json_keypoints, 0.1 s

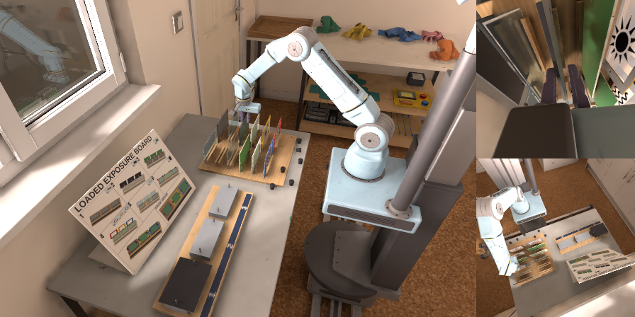R 602 -161 854, 0 0 -100, -100 -2 0, 18. Base. Camera 238 1016 1665, 24 -72 -65, -95 -31 -1
{"arm": {"points": [601.6, -160.3, 973.6, 620.8, -160.5, 853.6, 582.8, -161.2, 853.6]}, "base": [0.0, 0.0, 0.000]}

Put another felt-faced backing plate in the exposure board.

{"arm": {"points": [600.9, -160.5, 971.4, 620.1, -160.8, 851.5, 582.1, -161.4, 851.4]}, "base": [0.0, 0.2, 0.000]}
